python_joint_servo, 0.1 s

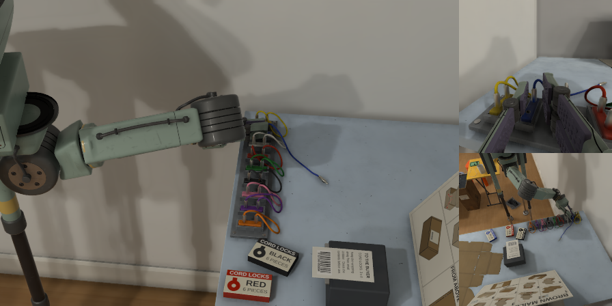R joints 3 102 -127 125 7 -112 -48, 707 281 47, 100 6 -2, 6 -100 -1, 20. Torso joints 605. Base. Camera 507 -970 1015, 8 76 -64, 100 -10 0
arm.servo_j([0.047, 1.778, -2.225, 2.179, 0.122, -1.957, -0.841])
arm.gripper.move(0.020)
torso.move(0.605)
base.move(0.000, 0.000, 0.000)

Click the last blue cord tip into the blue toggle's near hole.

arm.servo_j([0.141, 1.813, -2.051, 2.258, 0.291, -1.877, -0.884])
